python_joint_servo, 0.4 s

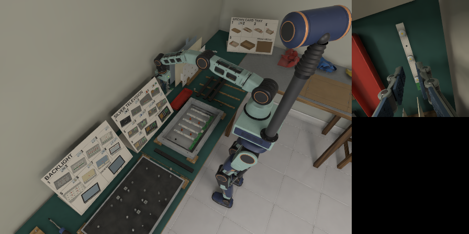R joints 4 77 3 40 -12 64 -86, 708 -67 66, -3 -13 -99, 100 -2 -2, 24. Torso joints 445. Base. Camera -35 966 1226, 34 -55 -76, -84 -54 0
arm.servo_j([0.065, 1.352, 0.059, 0.698, -0.209, 1.119, -1.505])
arm.gripper.move(0.024)
torso.move(0.445)
base.move(0.000, 0.000, 0.000)

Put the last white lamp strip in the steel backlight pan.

arm.servo_j([0.062, 1.379, 0.053, 0.699, -0.217, 1.070, -1.503])
